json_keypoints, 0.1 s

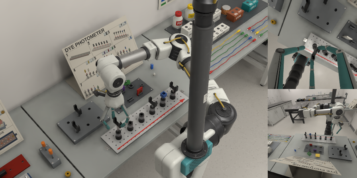R 426 21 144, -1 3 -100, 1 -100 -3, 55, tips 0 -38 199, 28 14 200, -29 15 200. Base. Camera -328 556 1406, 51 -43 -75, -65 -76 0
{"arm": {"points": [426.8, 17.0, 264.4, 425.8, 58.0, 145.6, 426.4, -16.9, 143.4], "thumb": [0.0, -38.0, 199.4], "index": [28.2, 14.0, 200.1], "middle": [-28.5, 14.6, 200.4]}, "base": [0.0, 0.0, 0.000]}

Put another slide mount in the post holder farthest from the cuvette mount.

{"arm": {"points": [427.0, 16.5, 260.6, 426.1, 50.1, 141.6, 426.5, -9.9, 139.8], "index": [20.2, 12.9, 199.3], "middle": [-19.7, 13.2, 199.0]}, "base": [0.0, 0.1, 0.000]}
